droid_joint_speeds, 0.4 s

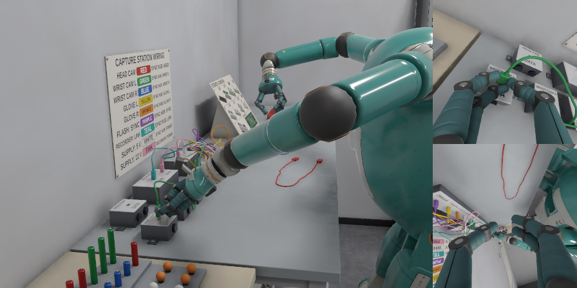R joints 67 91 -64 92 -33 77 16, 414 -308 1005, -12 74 -67, -97 7 25, 23, tips 0 -21 145, 12 19 147, -12 19 147. L joints 63 74 -76 108 -164 46 19, 590 319 871, 80 1 -60, 22 -93 28, 2, tips 0 12 145, 12 -15 147, -12 0 144. Torso joints 473. Base. Camera 201 1284 1275, 25 -94 -24, -97 -25 -3

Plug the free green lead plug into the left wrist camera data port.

[0.00, 0.00, 0.00, 0.00, 0.00, 0.00, 0.00, 0.82, 0.000, 0.000, 0.000, 0.000, 0.000, 0.000, 0.000, 0.000, 0.000, -0.03, 0.00, 0.03, -0.01, 0.00, -0.01, -0.02, 1.00, 0.000, 0.000, 0.000, 0.000, 0.000, 0.000, 0.000, 0.000, 0.000, -0.001, 0.000, 0.000, 0.000]
